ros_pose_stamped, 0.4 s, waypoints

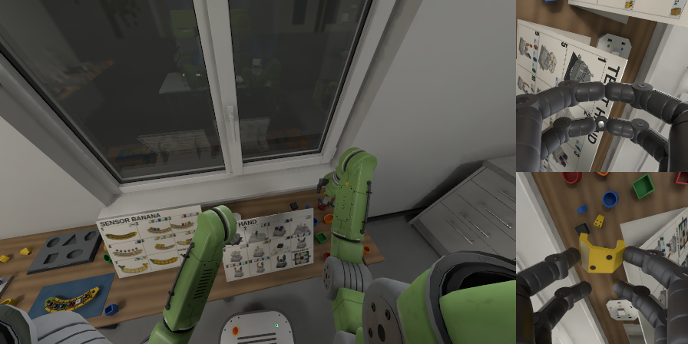R 496 -317 339, 25 2 -97, -95 19 -25, 38, tips 18 -27 147, 18 27 147, -18 19 145, -18 -19 145. L 400 89 318, 40 8 -91, 86 32 40, 0, tips 19 8 130, 18 -5 130, -18 -13 131, -18 12 130. Base. Camera 108 -8 920, 69 -7 -72, -10 -100 0
right_pose: {position: {x: 0.4964, y: -0.3169, z: 0.3395}, orientation: {x: -0.632, y: 0.764, z: -0.075, w: 0.105}}
right_gripper: {position: 0.0381}
right_thumb: {thumb_x: 0.0184, thumb_y: -0.0271, thumb_z: 0.1467}
right_index: {index_x: 0.0184, index_y: 0.0270, index_z: 0.1467}
right_middle: {middle_x: -0.0184, middle_y: 0.0189, middle_z: 0.1448}
right_ring: {ring_x: -0.0184, ring_y: -0.0188, ring_z: 0.1448}
left_pose: {position: {x: 0.3996, y: 0.0895, z: 0.3181}, orientation: {x: 0.565, y: 0.799, z: 0.150, w: 0.142}}
left_gripper: {position: 0.0000}
left_thumb: {thumb_x: 0.0186, thumb_y: 0.0085, thumb_z: 0.1300}
left_index: {index_x: 0.0184, index_y: -0.0046, index_z: 0.1303}
left_middle: {middle_x: -0.0184, middle_y: -0.0130, middle_z: 0.1306}
left_ring: {ring_x: -0.0184, ring_y: 0.0123, ring_z: 0.1302}
base: {forward: 0.0000, left: 0.0000, turn_left: 0.000}

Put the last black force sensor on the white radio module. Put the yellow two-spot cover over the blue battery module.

right_pose: {position: {x: 0.4974, y: -0.3176, z: 0.3386}, orientation: {x: -0.632, y: 0.764, z: -0.074, w: 0.104}}
right_gripper: {position: 0.0233}
right_thumb: {thumb_x: 0.0184, thumb_y: -0.0218, thumb_z: 0.1447}
right_index: {index_x: 0.0184, index_y: 0.0180, index_z: 0.1447}
right_middle: {middle_x: -0.0184, middle_y: 0.0188, middle_z: 0.1448}
left_pose: {position: {x: 0.4008, y: 0.0887, z: 0.3180}, orientation: {x: 0.566, y: 0.799, z: 0.150, w: 0.140}}
left_gripper: {position: 0.0006}
left_thumb: {thumb_x: 0.0186, thumb_y: 0.0068, thumb_z: 0.1293}
left_index: {index_x: 0.0184, index_y: -0.0025, index_z: 0.1292}
left_middle: {middle_x: -0.0184, middle_y: -0.0088, middle_z: 0.1285}
left_ring: {ring_x: -0.0184, ring_y: 0.0085, ring_z: 0.1285}
base: {forward: -0.0006, left: 0.0372, turn_left: 0.006}
